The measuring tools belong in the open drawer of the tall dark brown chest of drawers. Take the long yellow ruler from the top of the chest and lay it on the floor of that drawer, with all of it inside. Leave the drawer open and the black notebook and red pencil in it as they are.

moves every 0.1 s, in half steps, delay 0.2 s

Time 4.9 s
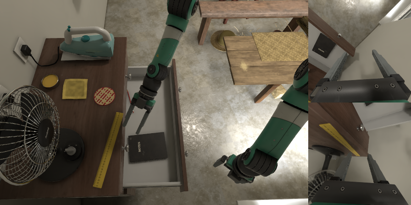C564 R477681311460561431588506454050e524601391 L569690272500600500578500438080e588581305

R451456472500480493500
R449452468505480492500
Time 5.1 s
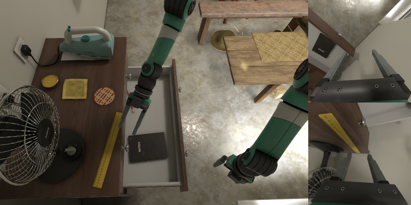C564 R474678308463558427591505458050e521600391 L569690272500600500578500438080e588581305

R445446469511480491500
R444434467513480491500
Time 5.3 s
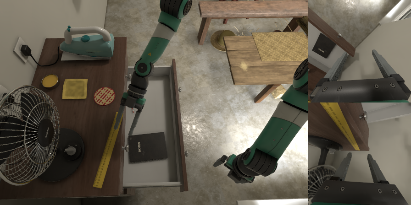C564 R470675306468558425593503463050e518599390 L569690272500600500578500438080e588581305

R442418466518480491500
R444406464522482490500
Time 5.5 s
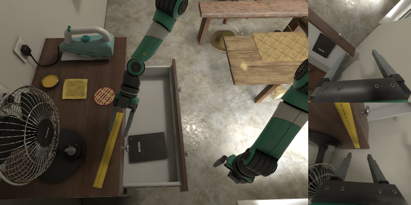C564 R466670303474560424595502469050e514598389 L569690272500600500578500438080e588581305

R449398468525486491500
R458400475525490491500
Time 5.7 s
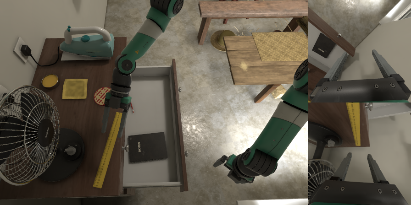C564 R462664300480564426597501474050e511595387 L569690272500600500578500438080e588580305

R469412482525494494500
R478428488518496495500
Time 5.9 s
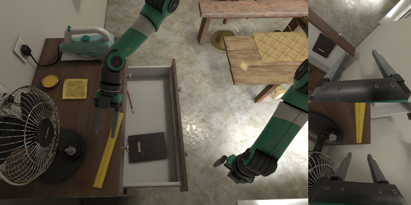C564 R458656297484569430598500478050e507592384 L569690272500600500578500438080e588580305

R487454491512498497500
hold
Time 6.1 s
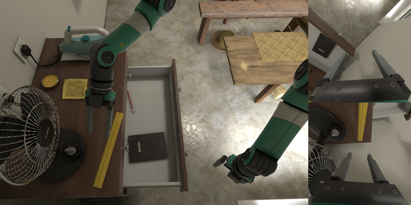C564 R456649296486574434598500480050e504589381 L569690272500600500578500438080e588580305

R499490498
hold
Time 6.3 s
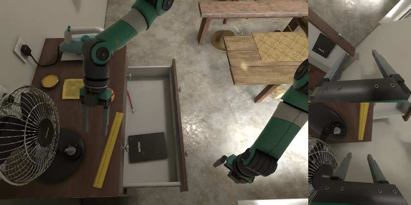C564 R455645295487576436598500480050e502586379 L569690272500600500578500438080e588580305

hold
hold
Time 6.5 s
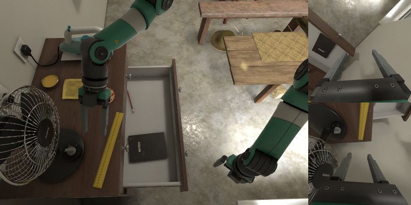C564 R454644295487577437598500480050e502586378 L569690272500600500578500438080e588580305

hold
R500506500 L500506500e500506500
R500518500e500516500 L500516500e500518500
R500532500e500530500 L500532500e500532500
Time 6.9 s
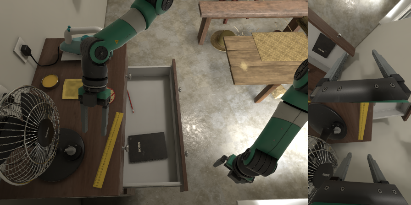C564 R454644295488576437598500480050e502586379 L569690272500600500578500438080e588580305

R500546500e499544498 L500546500e503550505
R500560500e499552498 L500560500e513584525
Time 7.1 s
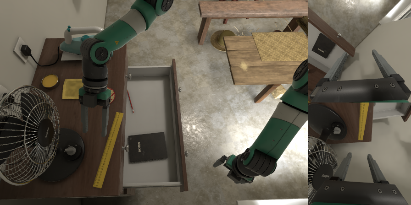C564 R455646295488577437598500480050e502586379 L569691272500600500578500438080e588581305

R500568500e498556497 L500570500e517594530
R500570500e499558498 L500572500e513590525
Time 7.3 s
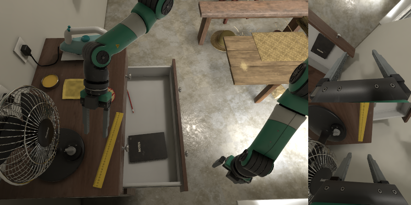C564 R455649295488577437598500480050e502589378 L569695272500600500578500438080e588585305

R500568500e499560498 L499570498e508576512
R500564500e500562500 L498566497e502568503
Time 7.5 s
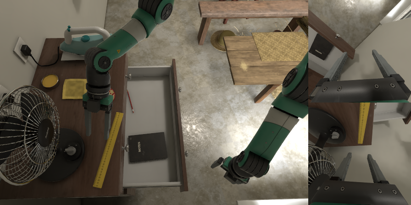C564 R455655295488577437598500481050e502594378 L569700272500600500578500438080e589592307

R500566500e500562500 L499566498e501566502
R500564500e500562500 L499566498e501564502
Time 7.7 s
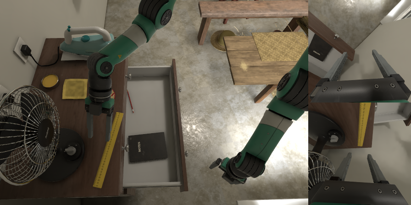C564 R455660295488577437598500481050e502598378 L569706272500600499578500438080e590598309

R500562500e500562500 L499564498e500562500
R500562500e500562500 L499566498e500562500
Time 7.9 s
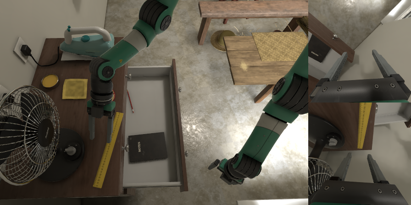C564 R455665295488577437598500481050e502603378 L569711272500600499578500438080e590603309

R500564500e500562500 L499566498e500564500
R500564500e500562500 L499566498e501564502
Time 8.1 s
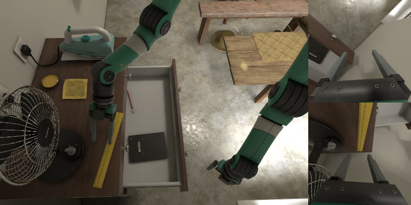C564 R454670295488576437598500481050e502608378 L569716272500600499578500438080e590609309

R500564500e500562500 L499566498e501564502
R500564500e500562500 L499564498e500564500
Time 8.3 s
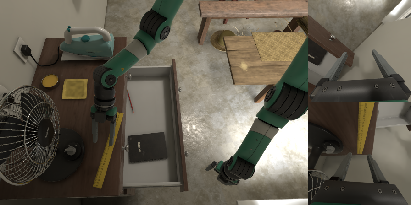C564 R455675295488577437598500481050e502613378 L569721272500600499578500438080e590613309

R500562500e500562500 L499564498e500562500
R500556500e501564502 L499558498e491546487
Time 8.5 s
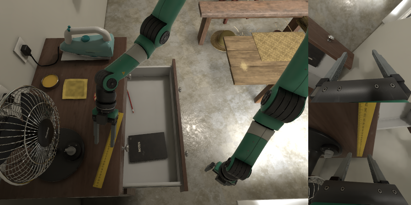C564 R454680295488577437598500481050e502618378 L569726272500600499578500438080e590618309

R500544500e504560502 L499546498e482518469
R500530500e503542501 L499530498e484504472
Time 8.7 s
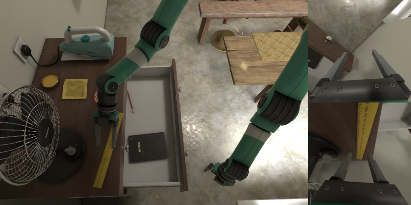C564 R454685295488577437598500481050e502623378 L569731272500600499578500438080e590623309

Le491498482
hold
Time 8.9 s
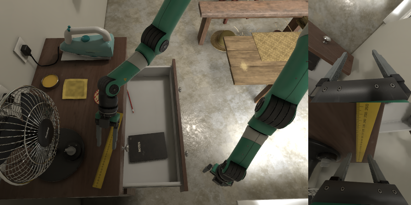C564 R454689295488576437598500480050e502628378 L569734272500600500578500438080e589626307

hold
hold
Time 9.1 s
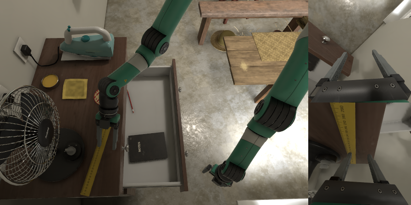C564 R454690295488576437598500480050e502631378 L569735272500600500578500438080e588626305

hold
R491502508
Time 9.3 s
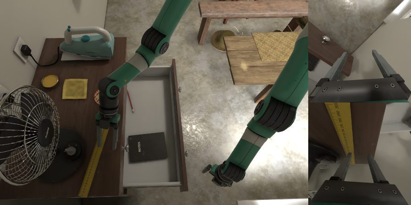C564 R454690295488576437598500480050e502631378 L569735272500600500578500438080e588626305

R480502517500498500500
R468504528
